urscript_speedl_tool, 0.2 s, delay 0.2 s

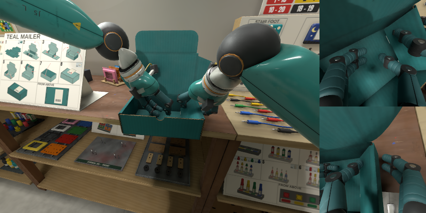R 112 188 340, -4 74 67, 97 18 -14, 40, tips 0 -29 146, 12 28 147, -12 28 147. L 9 200 335, 48 85 20, 75 -27 -61, 24, tips 0 21 145, 12 -20 147, -12 -20 146. Base. Head 3 29. Camera 1070, 0 48 88, 100 0 0

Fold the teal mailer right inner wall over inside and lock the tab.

speedl(in_tool([-0.003, 0.017, 0.014, -0.17, 0.00, -0.21]), a=5) # right
rq_move(191) # right
set_thumb([0.000, -0.007, 0.005]) # right
set_index([0.000, -0.013, 0.000]) # right
set_middle([0.000, -0.016, 0.000]) # right
speedl(in_tool([0.000, 0.000, 0.000, 0.00, 0.00, 0.00]), a=5) # left
rq_move(193) # left
set_thumb([0.000, 0.000, 0.000]) # left
set_index([0.000, 0.000, 0.000]) # left
set_middle([0.000, 0.000, 0.000]) # left
set_base([0.000, 0.000, 0.00])
set_head([0.00, 0.00])
